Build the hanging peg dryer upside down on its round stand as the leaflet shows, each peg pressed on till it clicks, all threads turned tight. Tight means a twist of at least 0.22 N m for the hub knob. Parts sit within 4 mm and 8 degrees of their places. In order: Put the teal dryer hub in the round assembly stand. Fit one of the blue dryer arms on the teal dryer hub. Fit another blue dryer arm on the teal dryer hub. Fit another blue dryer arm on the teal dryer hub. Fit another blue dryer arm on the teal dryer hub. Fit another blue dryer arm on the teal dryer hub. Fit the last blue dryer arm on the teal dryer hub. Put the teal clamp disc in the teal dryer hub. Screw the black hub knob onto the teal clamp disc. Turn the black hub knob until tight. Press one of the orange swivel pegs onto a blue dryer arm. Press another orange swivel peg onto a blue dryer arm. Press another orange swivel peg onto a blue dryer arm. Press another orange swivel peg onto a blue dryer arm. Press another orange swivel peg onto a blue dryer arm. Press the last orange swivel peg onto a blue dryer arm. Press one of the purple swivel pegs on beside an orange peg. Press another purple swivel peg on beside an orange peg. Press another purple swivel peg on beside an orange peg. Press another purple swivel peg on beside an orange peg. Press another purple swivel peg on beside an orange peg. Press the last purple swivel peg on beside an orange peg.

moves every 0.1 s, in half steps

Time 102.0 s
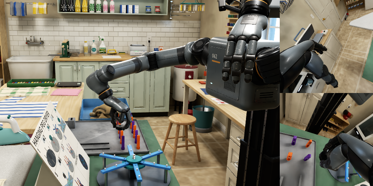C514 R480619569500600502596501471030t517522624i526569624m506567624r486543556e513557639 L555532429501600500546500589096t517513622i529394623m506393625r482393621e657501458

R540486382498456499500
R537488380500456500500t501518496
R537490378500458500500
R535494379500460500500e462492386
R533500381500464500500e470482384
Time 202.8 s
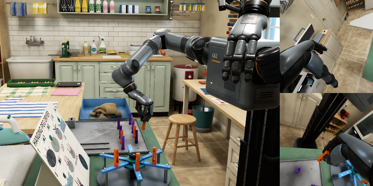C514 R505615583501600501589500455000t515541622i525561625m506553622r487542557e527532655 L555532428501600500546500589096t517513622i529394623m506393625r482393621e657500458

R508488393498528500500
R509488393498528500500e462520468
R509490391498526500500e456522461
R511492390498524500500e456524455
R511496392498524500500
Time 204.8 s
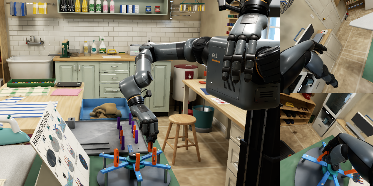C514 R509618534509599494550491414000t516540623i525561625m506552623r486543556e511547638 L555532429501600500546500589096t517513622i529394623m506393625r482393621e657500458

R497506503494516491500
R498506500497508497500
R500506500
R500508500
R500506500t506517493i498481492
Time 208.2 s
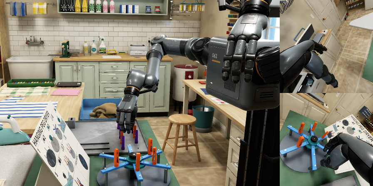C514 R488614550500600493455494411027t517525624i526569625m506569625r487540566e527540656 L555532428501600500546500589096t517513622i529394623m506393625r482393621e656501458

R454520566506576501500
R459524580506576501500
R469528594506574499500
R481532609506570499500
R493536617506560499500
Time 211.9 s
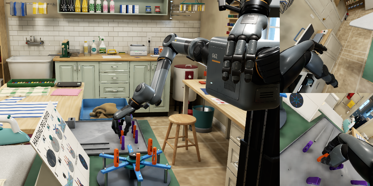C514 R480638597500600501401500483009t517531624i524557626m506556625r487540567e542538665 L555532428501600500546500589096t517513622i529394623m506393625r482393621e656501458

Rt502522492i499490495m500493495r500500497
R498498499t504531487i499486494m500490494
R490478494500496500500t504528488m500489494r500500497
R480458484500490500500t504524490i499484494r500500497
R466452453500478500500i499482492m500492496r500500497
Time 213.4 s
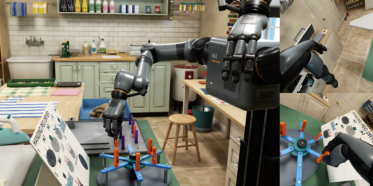C514 R477615532500600501462501408001t516538622i525559625m506553623r486543556e513548641 L555532428501600500546500589096t517513622i529394623m506393625r482393621e657501458

R499512443498480500500e470516452
R500510473
R501502496499498502500
hold
hold
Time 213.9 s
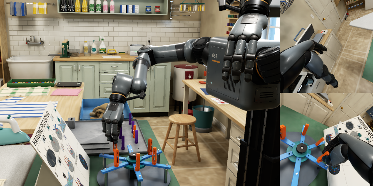C514 R477616527499600501468500405001t516538622i525559625m506553623r486543556e509550634 L555532429501600500546500589096t517513622i529394623m506393625r482393621e656501458

hold
hold
R500504502494510501500
R499506506488522503500t506523490i498479491m500495497
R500508508486526503500
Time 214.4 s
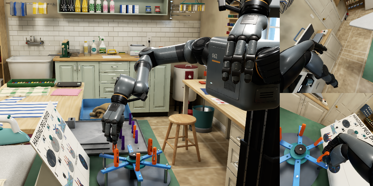C514 R476617527498600495458495410001t516538622i525559625m506553623r486543556e511553637 L555532428501600500546500589096t517513622i529394623m506393625r482393621e656501458

R499506506486526503500
R499508506486526503500
R501508504488522503500
R500508502492514502500
R500508500
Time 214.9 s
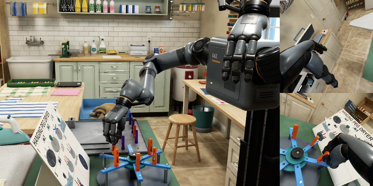C514 R476619528494599486442485420001t516538622i525559626m506553623r486543556e516562641 L555532428501600500546500589096t517513622i529394623m506393625r482393621e656501458

R500508500
R500508500
hold
Rt507523490i498478490m500495498
hold
hold
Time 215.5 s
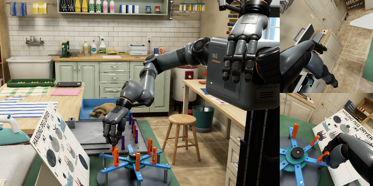C514 R476620528494599486442485420001t516538622i525559625m506553623r486543556e517562640 L555532429501600500546500589096t517513622i529394623m506393625r482393621e656501458

R500500502
R502496501
R502496500500498500500
R502498500498496499500
R502504500
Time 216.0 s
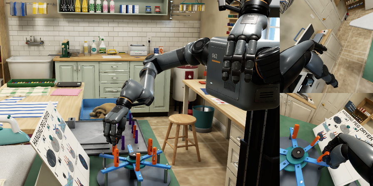C514 R477619528494599485443485419001t516538622i525559625m506553623r486543556e517562641 L555532428501600500546500589096t517513622i529394623m506393625r482393621e656501458

R502506500
hold
R500504500
Rt507523490i498477490m500496499
hold
hold
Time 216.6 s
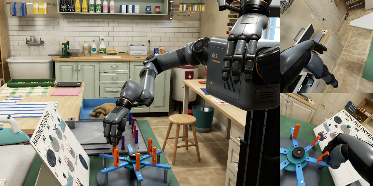C514 R477620528495599485443485419001t517538623i525559626m506553623r486543556e517562641 L555532428501600500546500589096t517513622i529394623m506393625r482393621e656501458

R500508500
R500516500
R500520500
R500524502
R499522502
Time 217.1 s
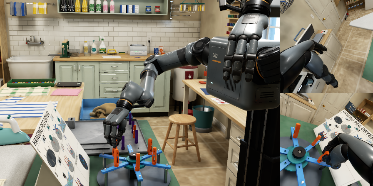C514 R477621527494599484444484419001t517538622i525559626m506552623r486543556e517563641 L555532429500600500546500589096t517513622i529394623m506393625r482393621e656501458

hold
R499508502
R500502502
R501502504
R501502506i498476488m500498498
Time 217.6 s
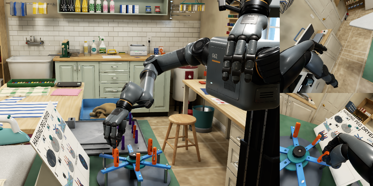C514 R477622528495599485444484419001t517538622i525559626m506552624r486543556e517563641 L555532428501600500546500589096t517513622i529394623m506393625r482393621e656501458

hold
hold
hold
hold
Rt503512496i499487496m500499500
R500500502t500501500i500500501m500500501
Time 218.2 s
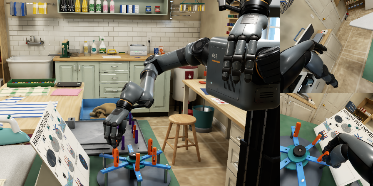C514 R477622528495599485443485419002t517538622i525560626m506553623r486543556e518563641 L555532428501600500546500589096t517513622i529394623m506393625r482393621e656501458

R500498502t500499500i500501500m500501500
R500494500t500498500i500501499m500502499
R500480500t500498500i500501499m500502499
R500462500t500497500i500501499m500503500
R503448503500496500500t500491500i501507499m500511501r500498504
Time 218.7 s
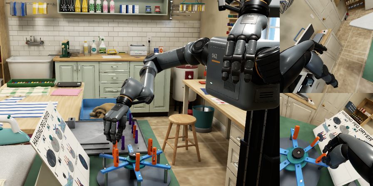C514 R477616529495599485444485419009t517535623i525563625m506556623r486543556e517561642 L555532428501600500546500589096t517513622i529394623m506393625r482393621e656501458

R505446511502488500500t500490500i501507499m500512501r500499505
R509464539502472500500t500492501m500510501r500499505e505418530
R513480565504458499500i500501500r500499505e518390543
R514490575504454499500r500499505e525394535
R511496571502454500500r500499504e524422525
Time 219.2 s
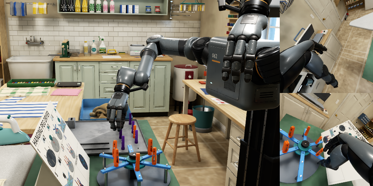C514 R480609543499599487472487405027t517525624i526569625m506568624r487541565e520539650 L555532429501600500546500589096t517513622i529394623m506393625r482393621e656500458

R511502565502456500500e520456516
R513504563504454499500e518486514
R515508571506444499500r500500501e515504513
R515512581504434499500
R518512584504430499500
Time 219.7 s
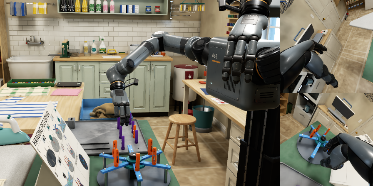C514 R484611563504599491523490403027t517525624i525569625m506568624r487541567e525534654 L555532428501600500546500589096t517513622i529394623m506393625r482393621e656500458

R517514588504428501500
R517518588504426501500
R518520586504426501500
R518522586505426503500
R517526590505426503500
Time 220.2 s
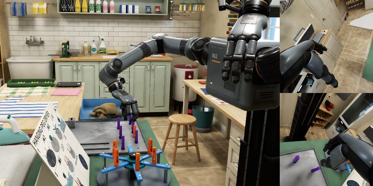C514 R489616587506600497579494439027t517525624i525569625m506568624r487541567e525537654 L555532428501600500546500589096t517513622i529394623m506393625r482393621e657500458

R517528590505428503500e500500498
R518532594505426505500
R519538598503428505500
R521544596503432503500
R516544576503444503500
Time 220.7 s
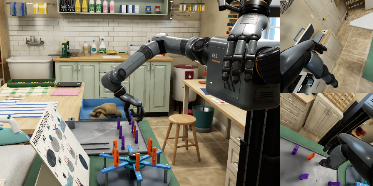C514 R493625612502600501600498500027t517525624i525569625m506568624r487541567e527537656 L555532428501600500546500589096t517513622i529394623m506393625r482393621e657500458

R510542551503462503500
R506528527502480501500
R502510508
hold
hold
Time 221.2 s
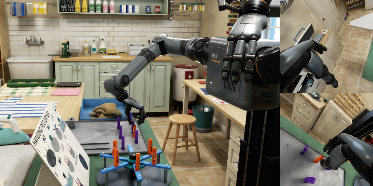C514 R494630617501600502599498513027t517525624i525569625m506568624r487541567e528538657 L555532428501600500546500589096t517513622i529394623m506393625r482393621e657500458

R500508502t500503500i500498500m500498500
R501520504t500504499i500499500m500499500
R500536502t501512497i500495499m500495499r500500498
R500544500t500501500i500499500m500500501r500499500
R500530500t501507498i500496499m500497499r500500499
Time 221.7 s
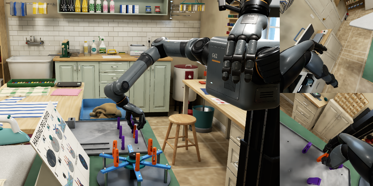C514 R495638617502600502599498513017t517532623i525565624m506565624r487540566e527542655 L555532429501600500546500589096t517513622i529394623m506393625r482393621e657500458

Rt499496502i500500501m500500501r500500501
R500500500t500502500i500498500m500497499
Rt501509498i500495499m500494498r500500497
Rt500501500i500498500m500498500r500500501
Rt499501501i500497500m500497501r500500501
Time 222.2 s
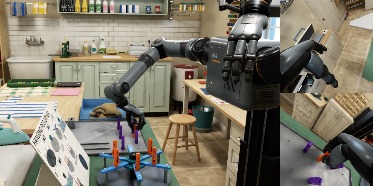C514 R494638617501600502599499513010t517535623i525562624m506562624r487540566e526543655 L555532428501600500546500589096t517513622i529394623m506393625r482393621e657500458

Rt499500500i500499500m500500501
Rt501514496i499493498m500494498r500500498
Rt503524490i499489496m500490495r500500497
Rt503524489i499487495m500488494
R500496498t503523490i499486495m500487494r500500497
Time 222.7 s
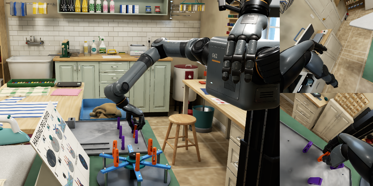C514 R494638617501600502599498513005t517539622i525561624m506560624r487540564e526543655 L555532428501600500546500589096t517513622i529394623m506393625r482393621e657500458

R495478497t503522491r500500497
R487458491
R472448468500498500500r500500497
R459450442
R466454420e459508465
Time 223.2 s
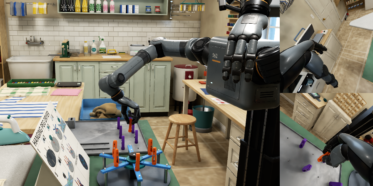C514 R488627608501600502599499514005t517538622i525560624m506559624r487540559e523542653 L555532429501600500546500589096t517513622i529394623m506393625r482393621e657500458

R483460410500500500500r500501498
R498462406
R510466405
R514470404500498500500r500501499
R516472402
